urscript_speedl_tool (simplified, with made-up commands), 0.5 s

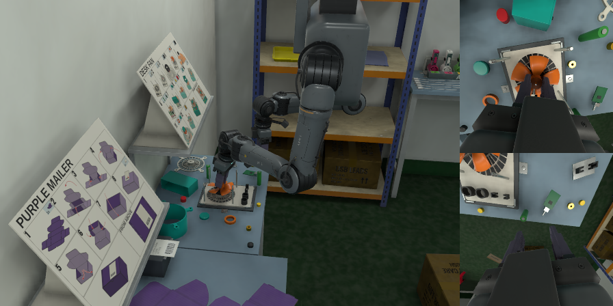R 128 998 1683, 0 100 0, -17 0 99, 54. L -40 1063 1563, -19 98 10, 46 0 89, 23. Base. Camera 1134, 0 51 86, 100 0 0

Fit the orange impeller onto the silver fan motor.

right: speedl(in_tool([0.000, 0.000, 0.000, 0.00, 0.00, 0.00]), a=5)
right: rq_move(109)
left: speedl(in_tool([0.000, 0.000, 0.002, 0.00, 0.00, 0.00]), a=5)
left: rq_move(151)
set_base([0.000, 0.000, 0.000])
